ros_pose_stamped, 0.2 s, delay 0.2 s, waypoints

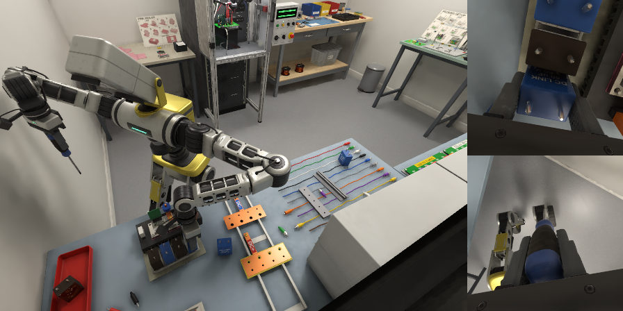R 300 -180 298, 0 0 -100, 3 -100 0, 29. L 295 322 59, 12 3 -99, -55 -83 -9, 50. Base. Camera 547 619 807, -64 -33 -69, -46 89 0
right_pose: {position: {x: 0.3001, y: -0.1803, z: 0.2977}, orientation: {x: 1.000, y: 0.017, z: 0.000, w: 0.000}}
right_gripper: {position: 0.0290}
left_pose: {position: {x: 0.2953, y: 0.3220, z: 0.0590}, orientation: {x: -0.955, y: 0.291, z: -0.053, w: 0.030}}
left_gripper: {position: 0.0497}
base: {forward: 0.0000, left: 0.0000, turn_left: 0.000}

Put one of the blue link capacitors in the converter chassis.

right_pose: {position: {x: 0.3000, y: -0.1803, z: 0.2980}, orientation: {x: 1.000, y: 0.019, z: 0.001, w: 0.000}}
right_gripper: {position: 0.0004}
left_pose: {position: {x: 0.2905, y: 0.3202, z: 0.0570}, orientation: {x: -0.955, y: 0.291, z: -0.051, w: 0.028}}
left_gripper: {position: 0.0397}
base: {forward: -0.0005, left: 0.0000, turn_left: 0.000}
